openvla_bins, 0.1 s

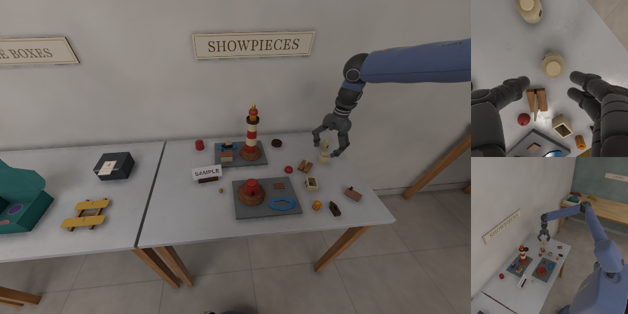R 424 -44 849, 0 73 69, 67 50 -54, 64, tips 0 -44 176, 15 42 178, -15 43 178. Base. Camera 650, 0 -72 -69

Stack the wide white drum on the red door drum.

132 129 132 129 118 119 109 128 128 128 128 128 128 128 128 128 128 128 128
